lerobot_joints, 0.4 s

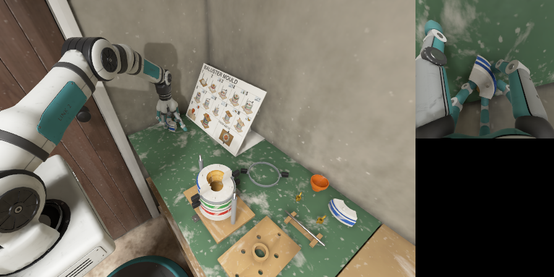R joints -34 66 59 1 56 -65, 628 388 29, -3 0 -100, -14 99 1, 112, tips 0 -108 137, 29 -10 147, 18 25 147, -31 44 147, -20 -6 150. Torso joints 733. Base. Camera 207 -376 645, 50 56 -66, 71 -70 -6
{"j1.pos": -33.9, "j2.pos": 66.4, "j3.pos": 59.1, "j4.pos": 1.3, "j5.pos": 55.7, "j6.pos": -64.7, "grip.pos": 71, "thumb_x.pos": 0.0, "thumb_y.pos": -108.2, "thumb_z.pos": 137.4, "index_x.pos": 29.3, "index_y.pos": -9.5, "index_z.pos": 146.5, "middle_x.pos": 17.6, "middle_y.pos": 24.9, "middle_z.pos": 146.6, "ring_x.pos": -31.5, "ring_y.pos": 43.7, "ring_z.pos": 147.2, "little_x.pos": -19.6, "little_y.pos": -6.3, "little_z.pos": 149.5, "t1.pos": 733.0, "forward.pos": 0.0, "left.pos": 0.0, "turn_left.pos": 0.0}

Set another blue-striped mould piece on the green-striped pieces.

{"j1.pos": -32.3, "j2.pos": 59.3, "j3.pos": 67.2, "j4.pos": 1.7, "j5.pos": 54.4, "j6.pos": -56.3, "grip.pos": 61, "thumb_x.pos": 0.0, "thumb_y.pos": -107.5, "thumb_z.pos": 137.7, "index_x.pos": 20.0, "index_y.pos": -6.7, "index_z.pos": 143.0, "middle_x.pos": 13.5, "middle_y.pos": 19.4, "middle_z.pos": 144.1, "ring_x.pos": -31.2, "ring_y.pos": 44.1, "ring_z.pos": 147.4, "little_x.pos": -11.0, "little_y.pos": -4.1, "little_z.pos": 146.0, "t1.pos": 733.1, "forward.pos": 0.0, "left.pos": 0.0, "turn_left.pos": 0.0}
